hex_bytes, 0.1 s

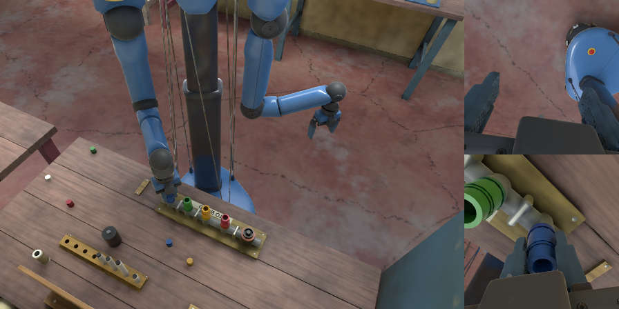R -205 1045 613, 0 100 0, -89 0 -46, 32. L 414 993 907, 0 100 0, -94 0 -33, 94. Base. Camera 1135, 3 79 62, 100 -3 0

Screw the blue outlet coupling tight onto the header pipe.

80080080080180092BFFF800800800800800800000800800800
